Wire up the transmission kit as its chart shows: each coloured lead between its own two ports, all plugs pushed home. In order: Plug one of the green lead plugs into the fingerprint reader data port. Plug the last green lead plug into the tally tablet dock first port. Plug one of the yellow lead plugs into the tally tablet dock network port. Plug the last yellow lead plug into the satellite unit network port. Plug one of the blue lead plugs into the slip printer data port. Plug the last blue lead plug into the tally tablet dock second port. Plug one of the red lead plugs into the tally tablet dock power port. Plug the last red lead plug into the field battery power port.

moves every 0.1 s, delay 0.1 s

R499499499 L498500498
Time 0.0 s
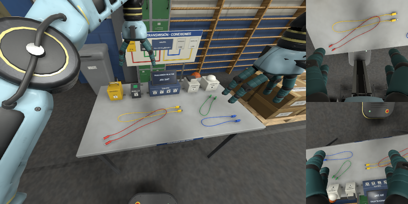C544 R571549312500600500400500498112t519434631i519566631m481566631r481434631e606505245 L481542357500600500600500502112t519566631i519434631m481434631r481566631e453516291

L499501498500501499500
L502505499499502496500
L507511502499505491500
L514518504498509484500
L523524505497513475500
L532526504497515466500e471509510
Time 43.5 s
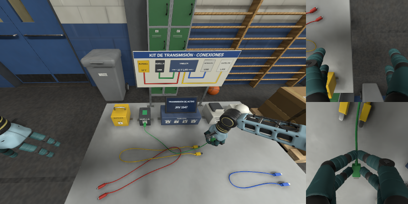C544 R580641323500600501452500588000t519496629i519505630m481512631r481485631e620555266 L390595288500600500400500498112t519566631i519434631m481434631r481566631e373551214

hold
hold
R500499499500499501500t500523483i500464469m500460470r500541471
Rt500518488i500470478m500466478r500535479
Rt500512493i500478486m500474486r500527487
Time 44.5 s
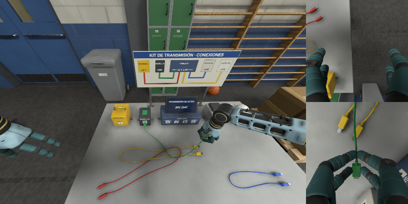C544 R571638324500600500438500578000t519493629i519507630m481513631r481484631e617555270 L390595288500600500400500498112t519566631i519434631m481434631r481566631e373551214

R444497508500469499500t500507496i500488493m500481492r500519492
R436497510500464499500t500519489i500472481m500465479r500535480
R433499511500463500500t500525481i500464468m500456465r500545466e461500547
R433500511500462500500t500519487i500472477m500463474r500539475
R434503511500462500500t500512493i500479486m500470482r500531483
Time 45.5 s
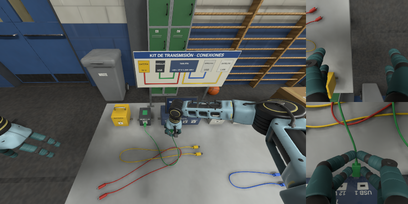C544 R524644335502600500400502498001t519491629i519507629m481513632r481483631e585560300 L390595288500600500400500498112t519566631i519434631m481434631r481566631e374551214

R498510520t500513493i500481488m500473485r500528486
R501505512t500525484i500466473m500459471r500542472
Rt500525482i500466470m500456464r500545466
Rt500518489i500474480m500462474r500538475
Rt499512493i500481487m500469481r500531482
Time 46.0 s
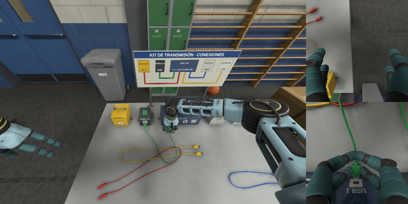C544 R523646341501600501400501496000t519494627i519504627m481512631r481485631e581561301 L390595288500600500400500498112t519566631i519434631m481434631r481566631e374551214

Rt499506497i500490494m500477489r500523489
Rt500500501i500499500m500487495r500513495
Rt500495503i500506503m500494498r500506498
R502500499t500496502
Rt500499500i500502500m500491496r500509497
R502500500t500513493i500481489m500473486r500527487
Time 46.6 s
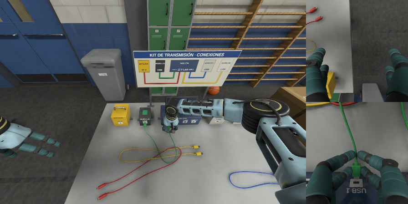C544 R523646341501600501400501497003t519490629i519509629m481513632r481484632e582561301 L390595288500600500400500498112t519566631i519434631m481434631r481566631e374551214

R502499500t500525484i500466473m500459470r500541472
Rt500525483i500466471m500456465r500545466
Rt500518489i500474480m500462474r500539475
Rt500512494i500482488m500469482r500531483
Rt500506497i500490494m500478489r500523489
Rt500500501i500499500m500487495r500514495
Rt500495502i500506503m500494498r500506498
Rt500496502
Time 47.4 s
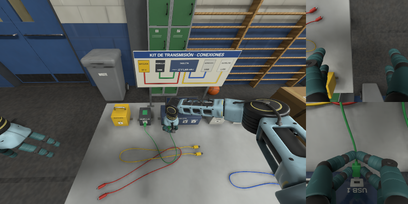C544 R523646341501600501400501497000t519491629i519507628m481513632r481484632e582561301 L390595288500600500400500498112t519566631i519434631m481434631r481566631e374551214

hold
R501500498t500510495i500486492m500478489r500522490
R501500493t500523487i500469478m500463475r500538476
R501500486t500527481i500464468m500455463r500546464
R501503479500500501500t500519487i500473478m500461472r500540473
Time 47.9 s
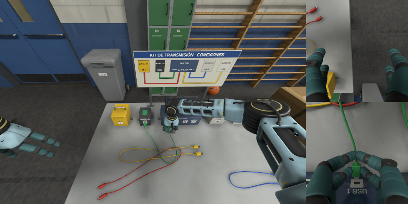C544 R523646339501600501400501497000t519494627i519504626m481512631r481485631e583561301 L390595288500600500400500498112t519566631i519434631m481434631r481566631e374551214

R500508476t500513492i500480486m500468480r500533481
R500515480t500507496i500488493m500476487r500525488
R500520488t500501500i500497499m500485494r500515494
R500519494t500495503i500506503m500494498r500506498
R501516497
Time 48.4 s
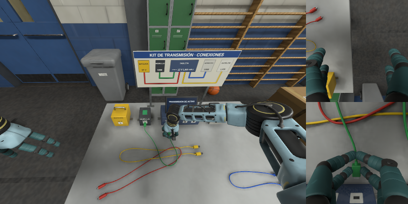C544 R523652333501600501400501497000t519492628i519506627m481513632r481484631e584564300 L390595288500600500400500498112t519566631i519434631m481434631r481566631e374551214

hold
Rt500511494i500485491m500476488r500524489
Rt500524485i500468477m500462474r500539475
R501500499t500527481i500465469m500455464r500546465
Rt500519488i500473479m500461472r500540473
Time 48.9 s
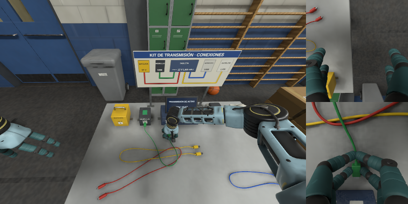C544 R523654333500600501400500497000t519494627i519504626m481512631r481485631e584565300 L390595288500600500400500498112t519566631i519434631m481434631r481566631e374551214

Rt500513492i500481486m500468480r500533481
Rt500510494i500485489m500471483r500530484
Rt500498499i500499497m500484491r500518491
Rt500483503i500518504m500501498r500501498
Rt500478504i500525506m500509500r500494500
Rt500483503i500521505m500509500r500493500
Rt500494501i500511502m500508500r500493500
